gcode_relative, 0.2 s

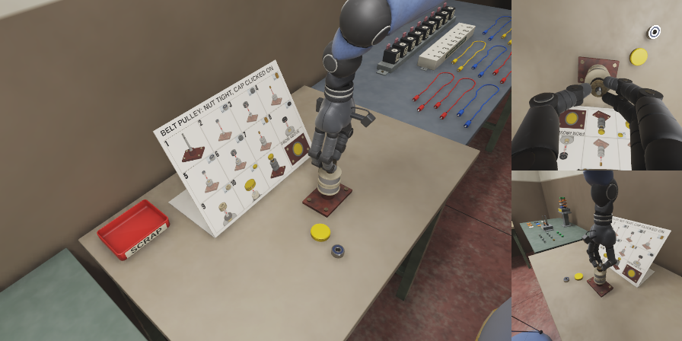R 591 -248 138, 1 0 -100, 3 100 0, 18, tips 0 -20 175, 15 20 177, -15 20 177. Base. Camera 277 385 743, 49 -55 -67, -78 -62 -7

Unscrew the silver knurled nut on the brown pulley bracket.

G91 G1 X0.5 Y-0.2 Z0.4 A-0.4 B-0.3 C21.2 S3.2
M100 (thumb) 0.0 -1.3 0.2
M100 (index) 0.0 1.2 0.2
M100 (middle) 0.0 1.0 0.1
